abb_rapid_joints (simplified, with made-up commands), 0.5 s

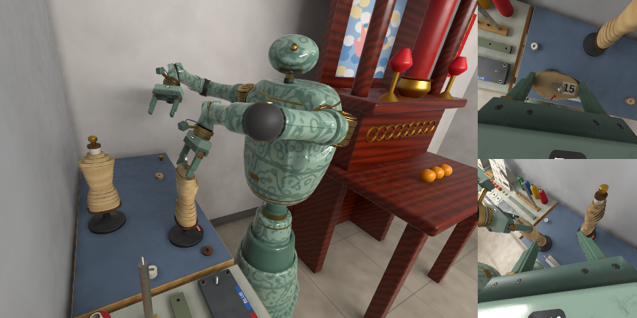R joints 77 79 -53 123 121 -68 13, 448 -251 1232, 49 58 -65, 76 -64 0, 76. L joints 105 10 -100 110 100 -100 133, 440 -18 1099, 47 -1 -89, -1 -100 0, 83. Torso joints 403. Base. Camera 696 691 1485, -51 -76 -42, -85 52 8
T_ROB_R: MoveAbsJ [76.6,79.0,-53.4,123.5,121.4,-68.4,13.0], v10, fine, tool0;
T_ROB_R: g_MoveTo 76.2;
T_ROB_L: MoveAbsJ [104.9,10.2,-100.1,110.0,100.5,-100.4,133.0], v10, fine, tool0;
T_ROB_L: g_MoveTo 83.1;
Set_torso [403.1];
Set_base [0.0,0.0,0.0];

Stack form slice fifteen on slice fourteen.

T_ROB_L: MoveAbsJ [104.5,10.1,-100.3,109.8,100.0,-100.2,133.0], v10, fine, tool0;
T_ROB_L: g_MoveTo 99.2;
